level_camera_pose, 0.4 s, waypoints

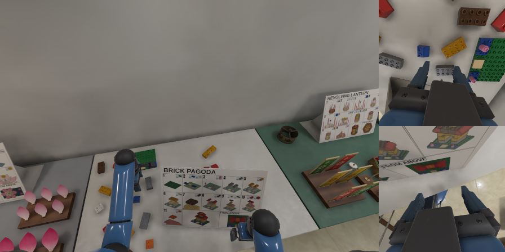R 221 773 122, 0 100 0, 100 0 -3, 94. L -249 782 350, 0 100 1, -9 -1 100, 61. Base. Camera 852, 0 73 68, 100 0 0
R555693281500600500600500497094 L438695337500600501491499600061 B500500500

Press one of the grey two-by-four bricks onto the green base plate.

L450698300500600500510500600061
